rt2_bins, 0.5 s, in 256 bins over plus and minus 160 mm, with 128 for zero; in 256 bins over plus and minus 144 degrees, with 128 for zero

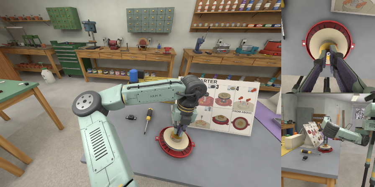R 580 -72 92, 0 0 -100, 15 -99 0, 8. Base. Camera 242 23 511, 80 22 -55, 26 -97 0

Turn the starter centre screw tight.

0 128 127 128 128 128 73 224 128 128 128
